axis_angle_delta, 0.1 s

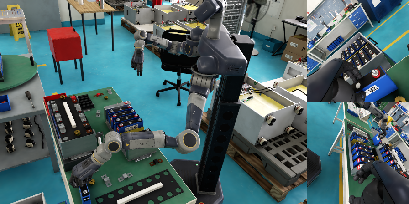R 414 -225 233, 0 0 -100, 0 100 0, 35, tips 15 22 125, 24 71 126, 6 72 125, -10 40 66, -22 39 60. L 574 567 102, 10 5 -99, -87 -48 -11, 24, tips 15 -27 124, 24 -66 125, 7 -66 125, -10 -40 63, -21 -39 56. Base. Camera 290 1222 962, 1 -83 -55, -100 -5 6

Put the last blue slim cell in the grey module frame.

right position: 0.0 0.0 0.0; rotation: 0.90 -0.43 0.03 0.1; gripper: 3.5; thumb: 0.0 0.0 0.0; index: 0.0 0.1 0.0; middle: 0.0 0.0 0.0; ring: 0.0 0.0 -0.1; little: 0.0 0.0 0.0
left position: 0.2 0.1 3.0; rotation: 0.52 -0.85 -0.06 0.8; gripper: 0.9; thumb: 0.4 -3.3 -1.3; index: -0.2 1.4 -0.5; middle: -0.1 1.5 -0.6; ring: 0.0 0.0 -0.2; little: 0.0 0.0 -0.2
base: 0.0 0.0 0.0
